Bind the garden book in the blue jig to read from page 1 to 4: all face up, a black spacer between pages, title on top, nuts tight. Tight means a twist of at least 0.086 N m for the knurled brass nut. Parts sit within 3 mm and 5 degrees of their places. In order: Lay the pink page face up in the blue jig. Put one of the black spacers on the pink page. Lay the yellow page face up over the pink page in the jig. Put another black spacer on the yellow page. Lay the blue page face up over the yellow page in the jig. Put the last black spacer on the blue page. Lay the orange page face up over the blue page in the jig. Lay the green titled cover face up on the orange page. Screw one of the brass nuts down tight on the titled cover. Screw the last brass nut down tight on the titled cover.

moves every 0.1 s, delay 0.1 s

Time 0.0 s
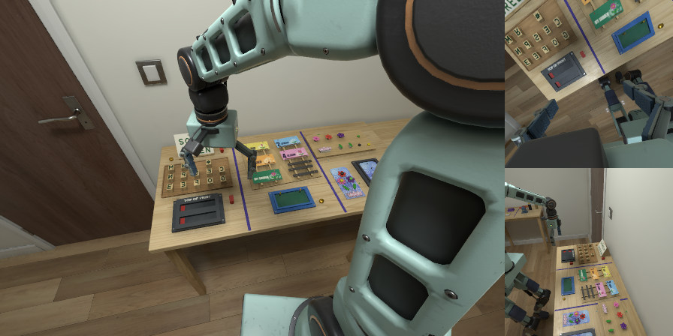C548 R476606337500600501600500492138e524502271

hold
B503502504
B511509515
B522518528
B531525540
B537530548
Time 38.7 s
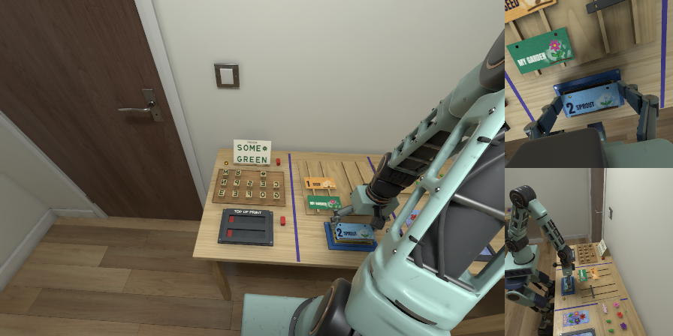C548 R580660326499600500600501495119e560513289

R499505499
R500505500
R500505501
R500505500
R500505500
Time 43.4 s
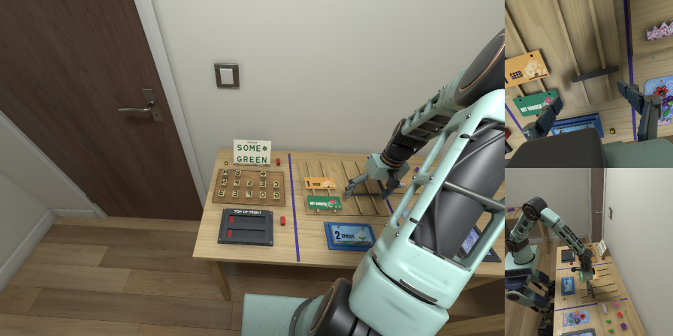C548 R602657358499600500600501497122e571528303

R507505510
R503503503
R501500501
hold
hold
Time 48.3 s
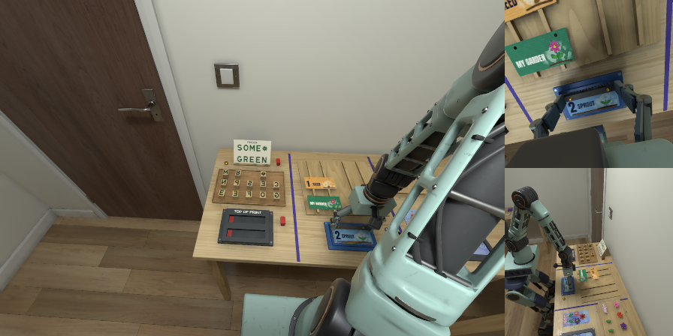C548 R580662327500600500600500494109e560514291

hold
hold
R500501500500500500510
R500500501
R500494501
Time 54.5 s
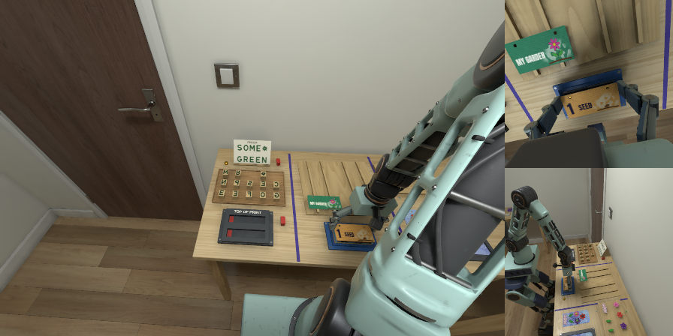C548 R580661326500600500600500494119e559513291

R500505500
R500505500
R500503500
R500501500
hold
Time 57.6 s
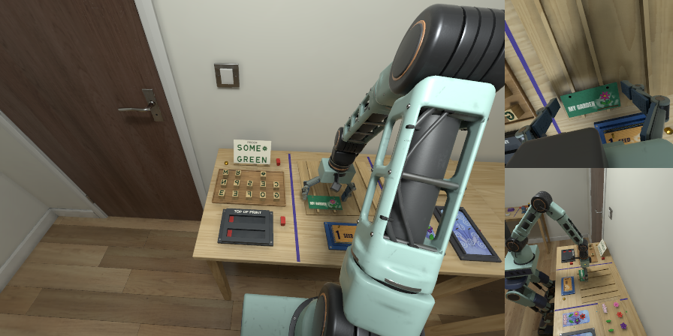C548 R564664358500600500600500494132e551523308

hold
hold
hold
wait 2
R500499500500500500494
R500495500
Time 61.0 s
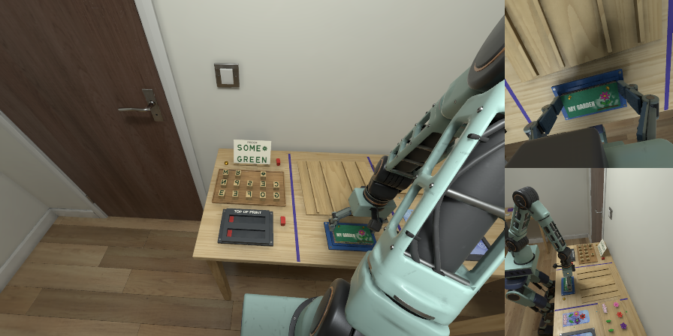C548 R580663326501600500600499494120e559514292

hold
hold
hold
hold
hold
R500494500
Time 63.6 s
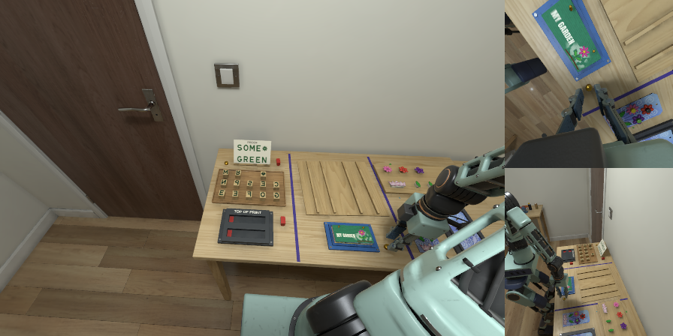C548 R606658313500600500532500595027e577515272

R501512500
R501515499
R500513500
R500509500500500500480
R500505500
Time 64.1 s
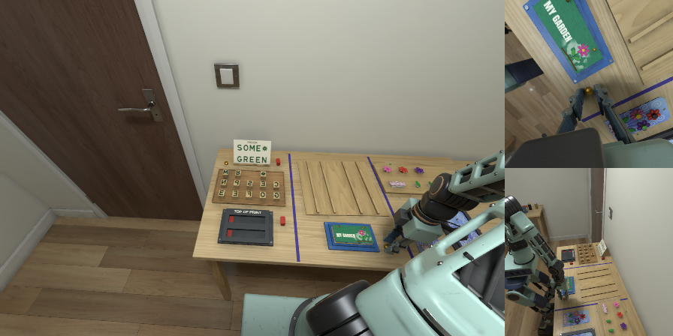C548 R606664313500600500532500595027e581518275

hold
hold
hold
hold
R500499500
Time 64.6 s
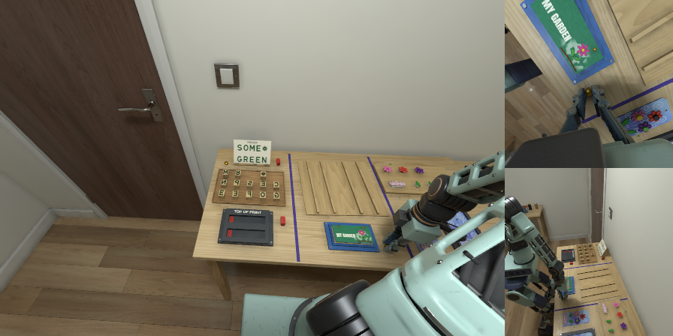C548 R606664313500600500532500595016e581518275

R500493500
R499485500
R497471502
R495463504500497500500
R491471507500481500500
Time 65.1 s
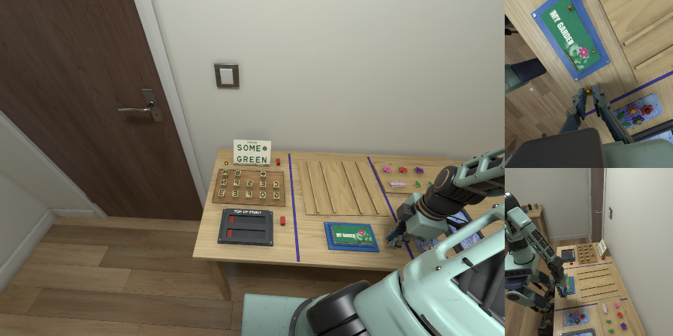C548 R605653314501600500530499595016e574512270

R489484509500463501500
R487493511500453501500
R484497512500450500500
R482499514500448500500
R482500515500448500500
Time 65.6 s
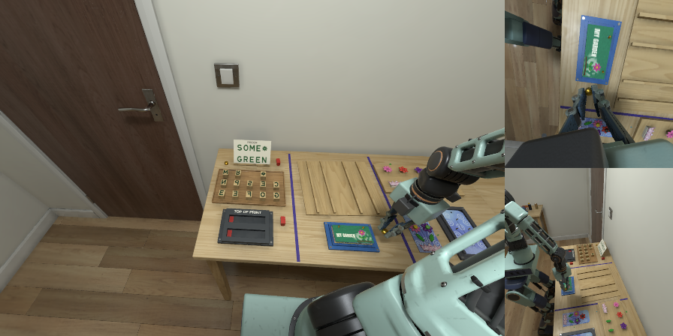C548 R597648320500600500449500586016e574512267

R483500514501451501500
R484501512501456501500e513506496
R488500509500467500500e515508494
R493500506500480500500e514508494
R497500503501491501500e508505495
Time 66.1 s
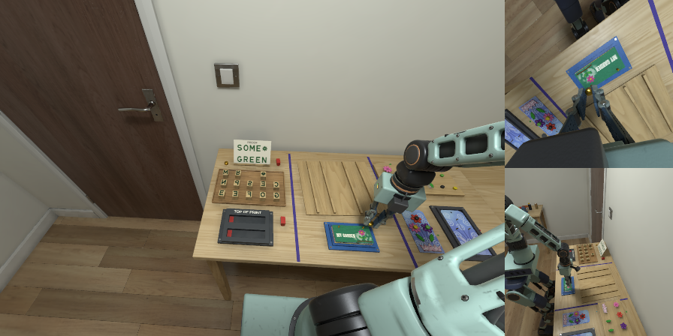C548 R590648326500600500405500532016e580515265

hold
R500500500500500500500
hold
R500501500
R499505501e505504502
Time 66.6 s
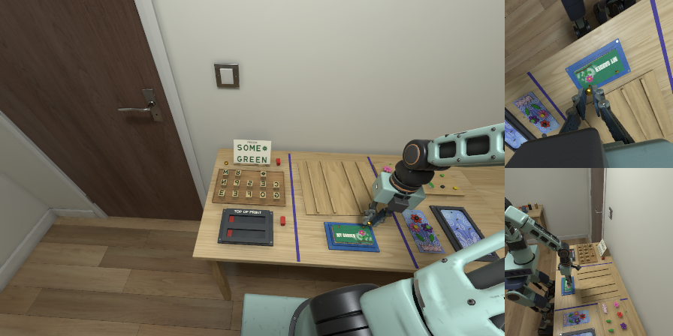C548 R590648326500600500405500530016e581515265

R498509502e510507503
R499513502e513510503
R500514501e512509504
R500512500e508507505
R500508500
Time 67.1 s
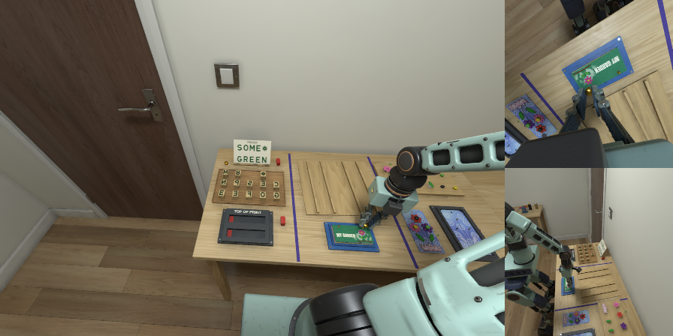C548 R589655327500600500405500530016e587520267

R500506500
R500505500
R500505500
R500504499500504500500
R500503499500524500500
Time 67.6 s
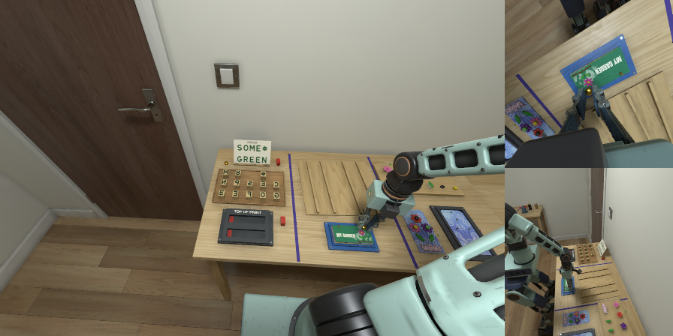C548 R589658327500600500405500532016e588521269

R500501500500545500500
R500501500499555500500
R500501500499558500500
R500501500499558499500
R500501500499559499500
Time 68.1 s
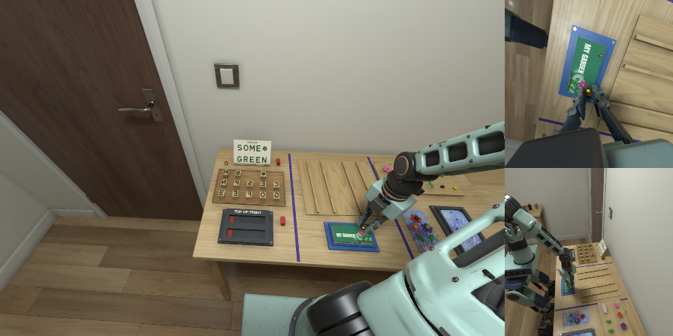C548 R590657327500600500473500596015e579517275

R500502500499558500500
R500501500500558500500
R500501500500558500500
R500502500499558500500
R500502500499557500500
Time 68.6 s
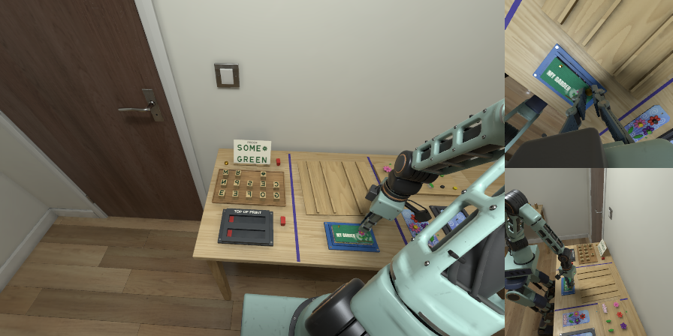C548 R590658327500600500580500560015e571514282

R500502500499557500500
R500502500500558500500
R500502500499558500500
R500502500499558500500
R500502500499558500500
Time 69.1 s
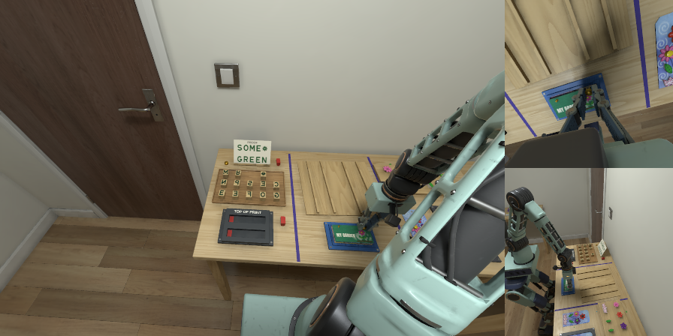C548 R590658327500600500590500457015e563513288

R500502500500557500500
R501502499499557500500
R501502499499557500500
R500502500499558500500
R500502500499558500500
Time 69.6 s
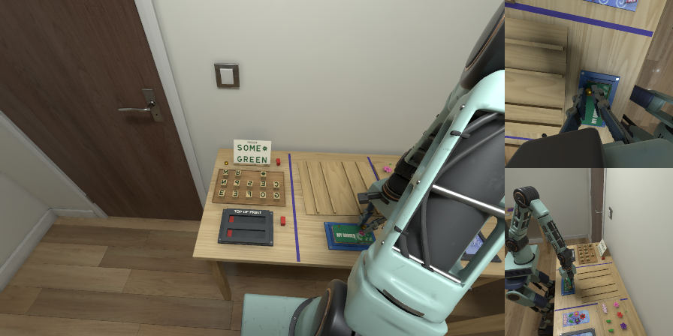C548 R590657327500600500516501401015e555514294

R500502499499558500500
R500502499499558499500e488503510
R500502499499558500500
R500502499499558500500
R500502499499557500500
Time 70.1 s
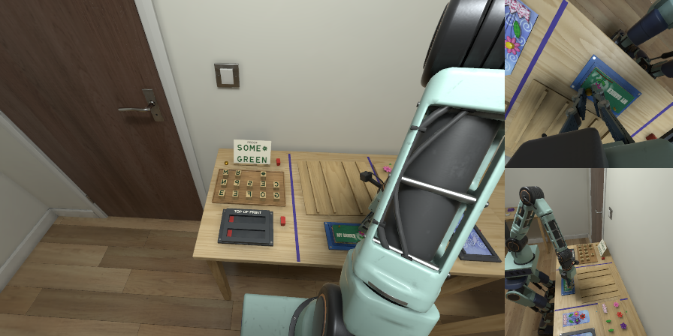C548 R590657327500600501420500441015e548515299

R500502499499558500500
R499502499499558500500
R499502499499557500500
R499502499499558500500
R499502499499558500500e478513519
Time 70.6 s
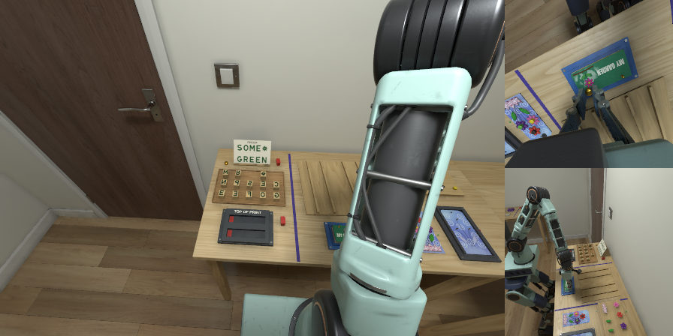C548 R590657326500600501410500543015e539518306

R499502499499554500500
R499502500499534500500
hold
hold
hold
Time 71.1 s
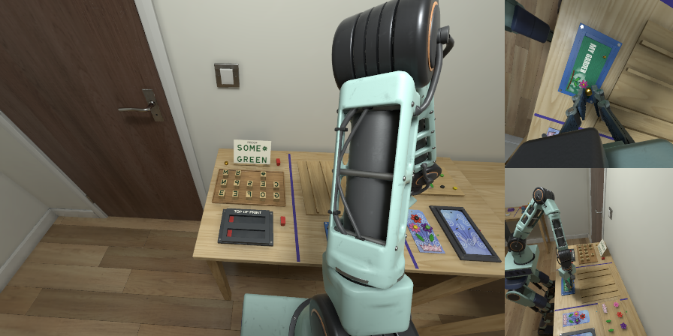C548 R590657326501600501443500582015e534522310

R500500500500500500500
hold
hold
hold
R500500500500500500510
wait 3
R500500500499491500500
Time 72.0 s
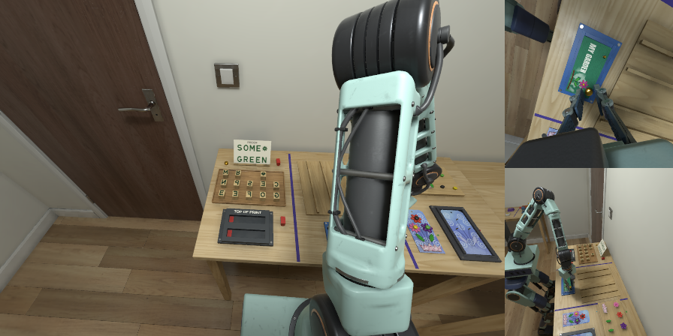C548 R590657326501600501442500582025e534522310

R500501500499468501500
R500501499500450501500
R500501499501443500500
R499500500501443500500
R500500501500443500500
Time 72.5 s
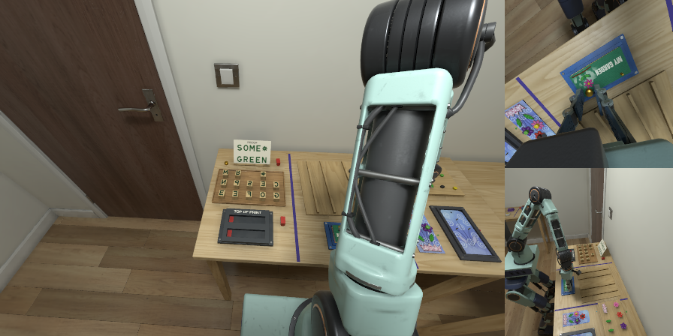C548 R590658326500600500400500500025e541518305

R501500500500442500500
R500499500501443501500
R500499500501443501500
R500500500501443500500
R500500500500442500500
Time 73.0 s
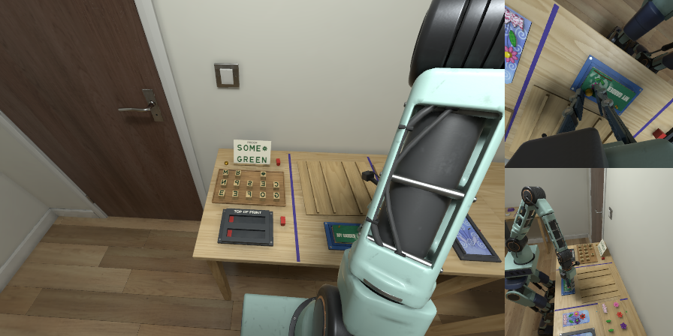C548 R590658326500600500444500417025e549515298

R500500500500443500500
R500500501500443500500
R500500500500442500500
R500500500501443501500
R500500500501443501500
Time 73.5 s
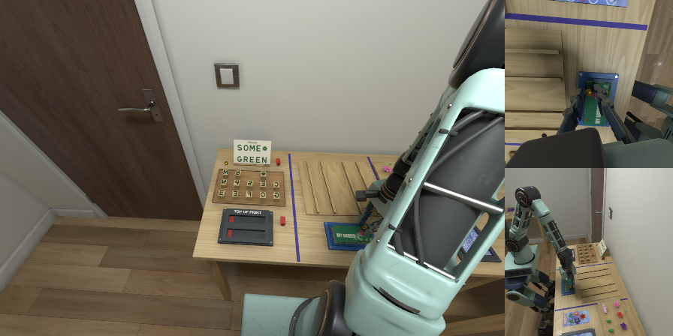C548 R590658326500600500547500411025e557514293

R500500500500442500500
R499500500500443500500
R500500500500443500500
R501500500500443500500
R500500500500443501500
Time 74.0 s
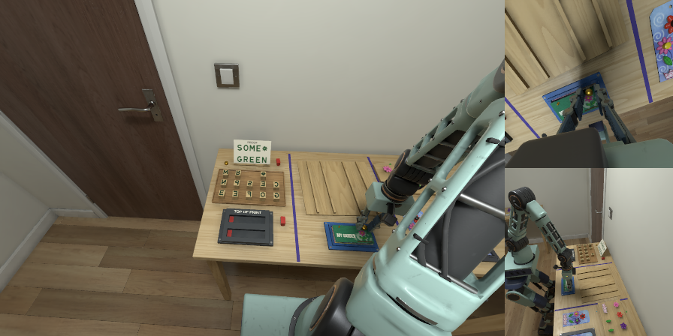C548 R590658326500600500600500501025e564514287

R500500500500443501500
R500500500501443500500
R499500500501443500500
R499500500500442500500
R500500500500443500500e518504487
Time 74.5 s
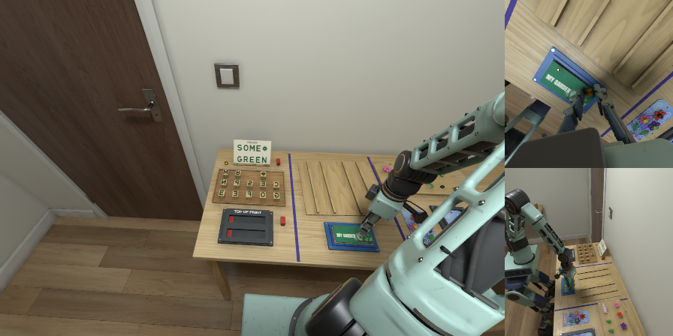C548 R590658326500600500546500589025e571515281

R500500500500444500500
R500500499500443501500
R500500500500443501500
R501500500501443500500
R500500500501443500500
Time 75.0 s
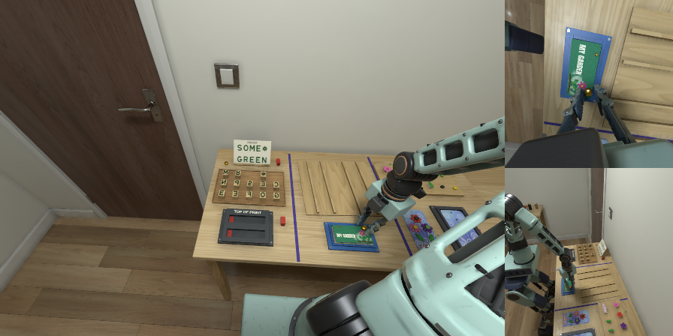C548 R590658326500600500435500576025e581518274

R499500500500442500500
R500500500500451500482
R500500500500475500500
R500500500500493500500
hold
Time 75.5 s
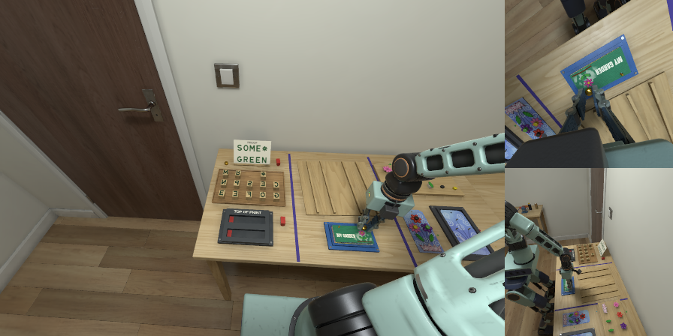C548 R590658326500600500404501529016e587521270

hold
hold
R500500500500509501500
R500500500500532501500
R500500500500551500500
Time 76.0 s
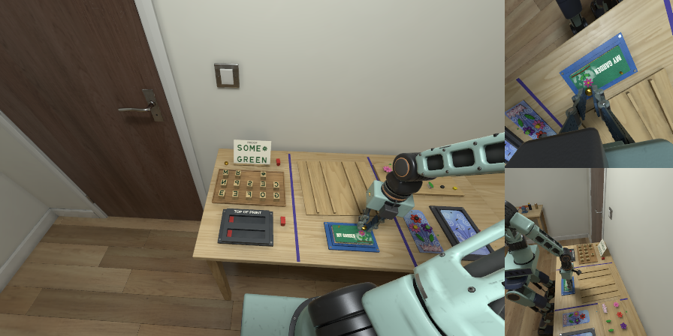C548 R590658326499600500413499550015e585520271

R500501500500558499500
R500500500500559500500
R500500500499558500500
R500501500499558500500
R500501500499559500500
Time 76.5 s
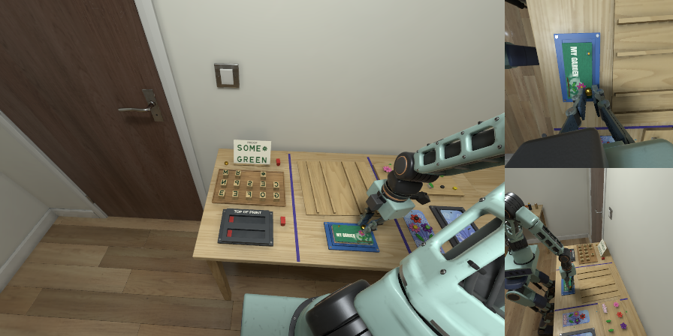C548 R590658326500600500516500599015e576516278

R500501500499560500500
R500501500499559500500
R500501500499558500500
R500501500499558500500
R500501500499559500500
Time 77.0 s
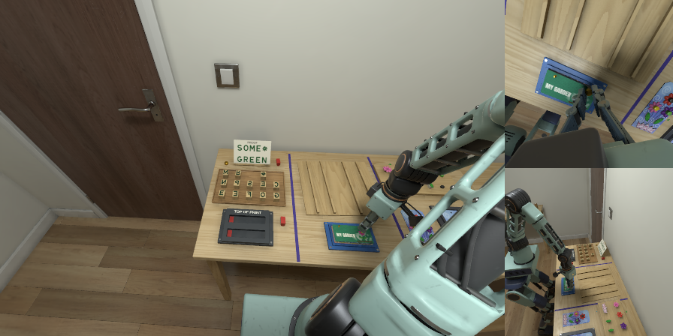C548 R590658327500600500596500529015e567514285

R500501500499559500500
R500501500499559500500
R500501500500558500500
R500501499500559500500
R500501500499558500500
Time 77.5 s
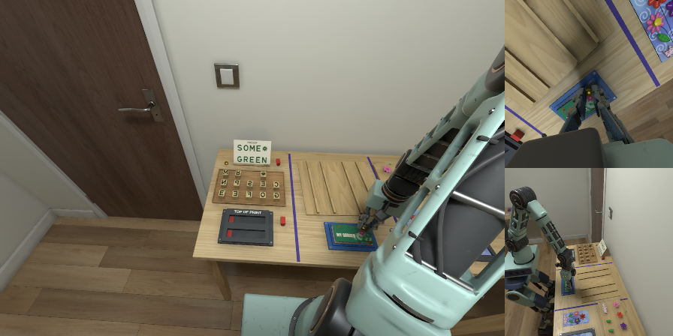C548 R590658326500600501576501435015e560513290

R500501500499559500500
R500501500499559500500
R500501500499559500500
R500501499499558500500
R500501499499558500500
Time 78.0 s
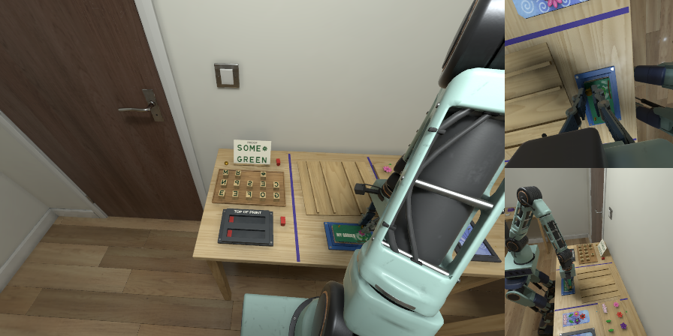C548 R590658326500600500476500403015e552514297

R499501499499559500500
R499501499499559500500e486504511
R499501499499559500500
R500501499499558500500
R500501499499559500500
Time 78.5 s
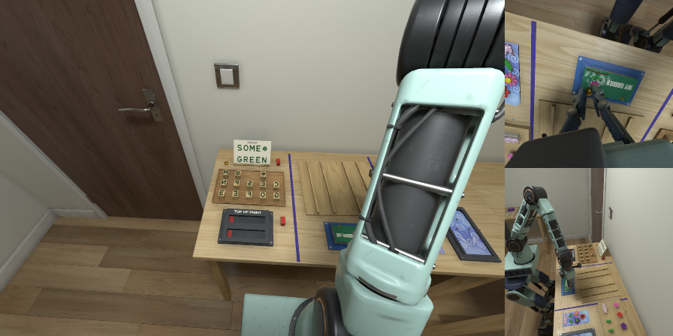C548 R590658326500600501402500479015e544517303

R500501499499558500500
R500501499499559500500
R500502499499557500500
R500501499499554500500
R500501499499544500500
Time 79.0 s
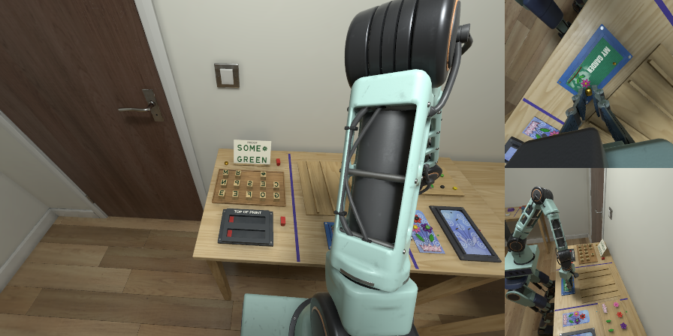C548 R590658326500600501441499581015e534521310

R500501499499523500500
R500501499499507500500
hold
hold
R500501499500499501510
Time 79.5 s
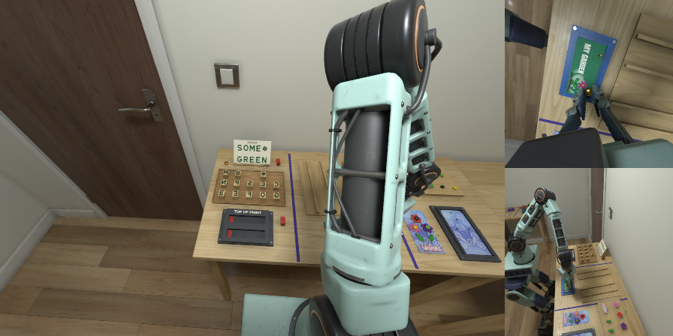C548 R590658326500600501452500588015e532523312

hold
R500501499499499500500
hold
R500500501500491500500
R501500500500470500500
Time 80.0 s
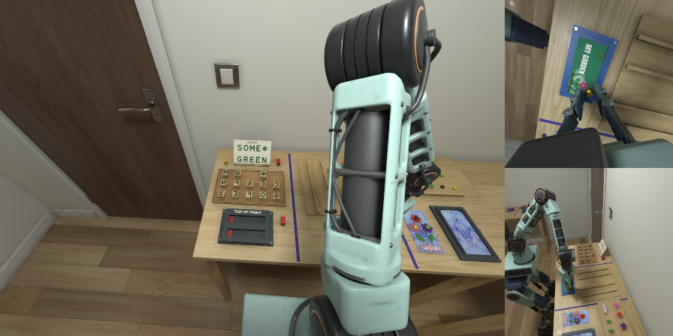C548 R590658326500600500443500582025e533523312

R501500500500452500500
R500499501501445500500
R500499501501444500500
R499500500500444500500
R500500500500445501500
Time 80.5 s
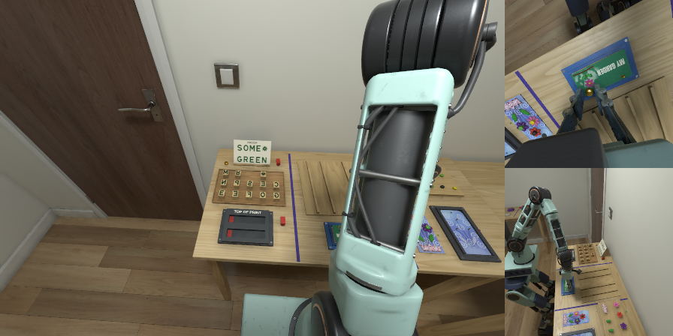C548 R590658326500600500400500504025e541518305

R500500500501444501500
R500500500501444500500
R500500500500444500500
R500500501500444500500
R501500500501445500500
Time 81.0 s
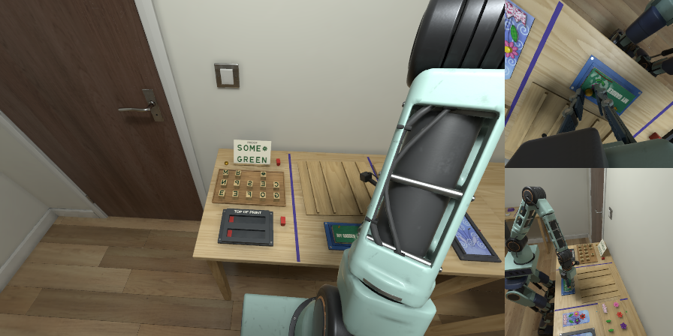C548 R590658326500600500448500415025e549515299

R500500499500445501500
R500499500500445501500
R500500501501445500500
R500500500501445500500
R499500500500444500500
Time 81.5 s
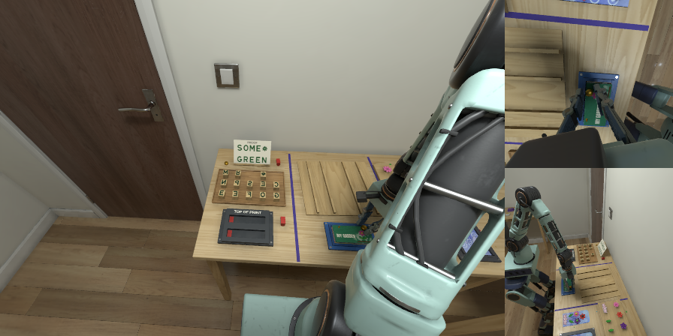C548 R590658326500600500556500417025e557514293

R500500500500445500500
R500500500500445500500
R500500500500444501500e517500487
R500500500500445501500
R500500500501445500500
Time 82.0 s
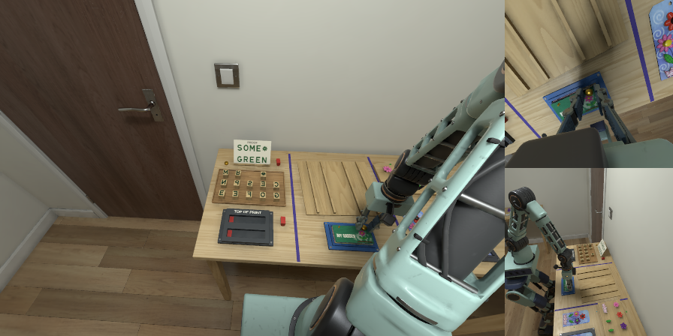C548 R590658326500600500600500497025e565514287

R500500500501444500500
R500500500500444500500
R500500500500445500500
R500500500500445500500
R500500500500444500500
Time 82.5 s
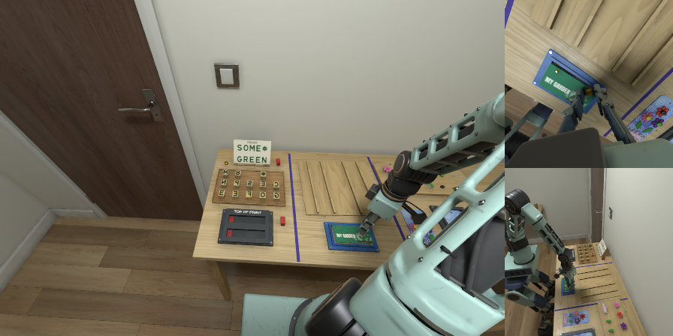C548 R590658326500600500542500591025e572515281

R500500500500445500500
R500500500500445501500
R500500500500445501500
R500500500501453500482
R499500500501475500500
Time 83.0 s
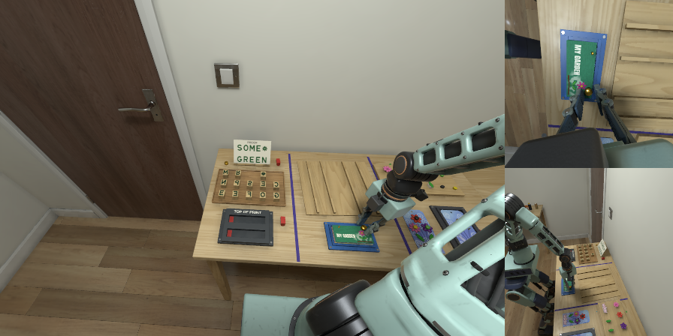C548 R590658326500600500456500590025e579517275

R500500500500493500500
hold
R500500500
hold
R500500500500510500500
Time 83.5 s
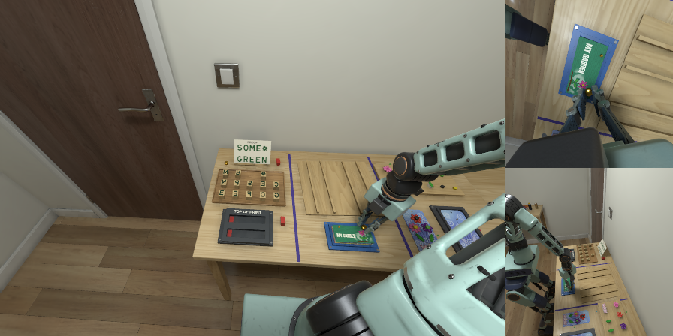C548 R590658326500600500452500588015e580517275

R500500500500532500500
R500500500500551500500
R499500500500557500500
R500500500499559500500
R500500500499559500500
